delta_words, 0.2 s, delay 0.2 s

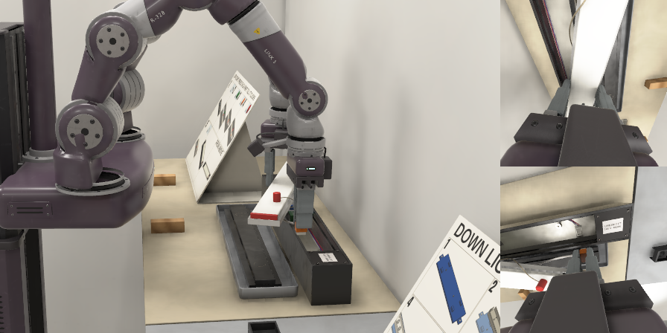R 99 458 1373, -1 100 0, 14 0 -99, 13. L 75 446 1592, -1 100 1, -98 -1 21, 49. Base. Camera 1430, 0 25 97, 100 -1 0

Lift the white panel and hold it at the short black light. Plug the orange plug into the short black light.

R right 23 down 11 away 8 cw 1 close 13 L right 26 down 7 away 14 tipaway 0 close 10 B500500500
